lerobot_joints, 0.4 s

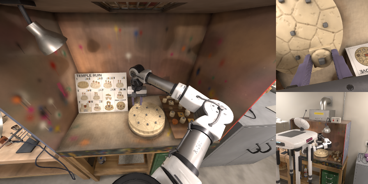R joints 56 99 -78 107 -78 99 52, 707 -15 1001, 0 0 -100, 0 100 0, 39. Torso joints 620. Base. Head -2 36. Camera 257 -3 1426, 80 -3 -59, -4 -100 0
{"j1.pos": 56.4, "j2.pos": 98.8, "j3.pos": -77.9, "j4.pos": 107.1, "j5.pos": -77.6, "j6.pos": 98.8, "j7.pos": 52.4, "grip.pos": 35, "t1.pos": 619.8, "forward.pos": 0.0, "left.pos": 0.0, "turn_left.pos": 0.0, "pan.pos": -2.2, "tilt.pos": 36.5}

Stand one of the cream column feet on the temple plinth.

{"j1.pos": 55.6, "j2.pos": 97.2, "j3.pos": -80.7, "j4.pos": 106.4, "j5.pos": -80.8, "j6.pos": 96.4, "j7.pos": 52.3, "grip.pos": 26, "t1.pos": 619.8, "forward.pos": 0.0, "left.pos": 0.0, "turn_left.pos": 0.0, "pan.pos": -2.2, "tilt.pos": 36.5}
